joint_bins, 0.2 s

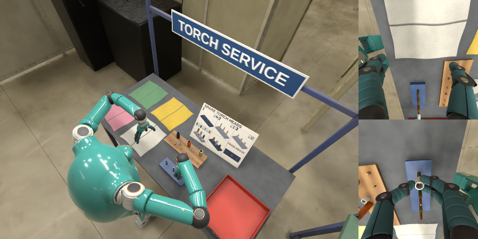R joints 71 86 -64 132 92 -81 -116, 329 -271 947, 0 2 -100, -100 1 0, 11, tips 0 -14 145, 12 12 145, -12 15 146. L joints 82 49 -58 123 -88 99 84, 341 94 988, -1 -1 -100, 100 -10 -1, 126, tips 0 75 145, 12 -74 147, -12 -74 147. Torso joints 483. Base. Camera 7 -566 2166, 41 41 -82, 70 -71 0

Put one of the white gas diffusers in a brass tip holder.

125 126 126 128 123 130 128 0 128 128 128 128 128 128 128 128 128 128 128 128 128 128 128 128 255 128 128 128 128 128 128 128 128 128 128 128 128 128
